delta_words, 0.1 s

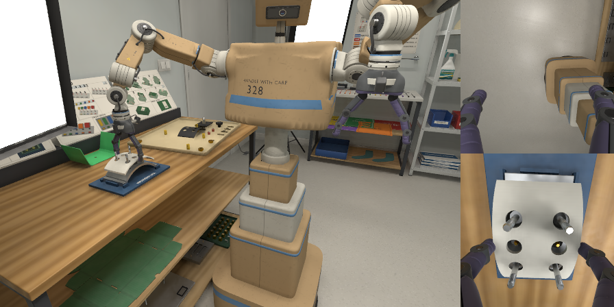R -402 391 949, 0 100 1, 90 0 -44, 102, tips 0 -60 147, 0 58 147. L 326 200 592, 0 100 0, -90 0 43, 126, tips 0 75 146, 0 -74 147. Base. Camera 485, -1 38 93, 100 2 0

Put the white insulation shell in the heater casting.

R down 5 tipaway 0 close 15t500511501i500483501 L right 0 B500500500
